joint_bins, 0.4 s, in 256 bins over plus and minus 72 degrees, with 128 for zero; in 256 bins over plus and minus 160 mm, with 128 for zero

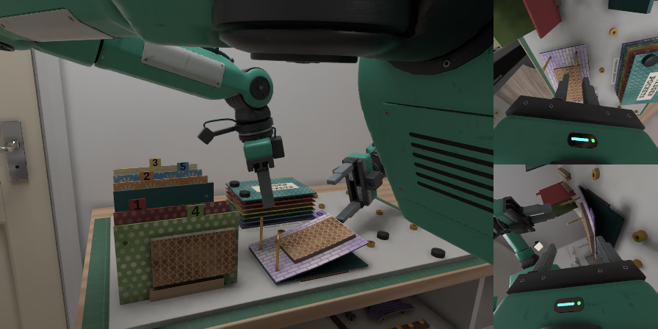R joints 52 43 -77 93 -40 64 2, 478 -70 950, -42 87 -27, -1 -30 -95, 82. L joints 92 38 -109 117 90 -63 146, 471 95 975, -6 -20 -98, 93 -37 1, 27. Torso joints 720. Base. Camera -116 355 1211, 91 -33 -26, -34 -94 2

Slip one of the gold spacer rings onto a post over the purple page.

138 131 125 131 117 133 129 89 123 102 124 101 123 122 120 62 128 128 128 128
